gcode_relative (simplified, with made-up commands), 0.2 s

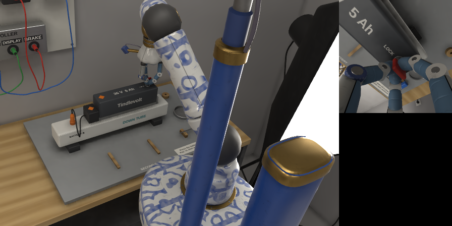R 536 -53 1027, -2 0 -100, 40 -92 -1, 0, tips 0 -6 143, 12 6 145, -4 2 145. Base. Camera -475 548 1797, 65 -46 -61, -50 -86 11

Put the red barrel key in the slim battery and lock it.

G91 G1 X0.0 Y0.0 Z0.0 A0.0 B0.0 C-3.0 S54.8
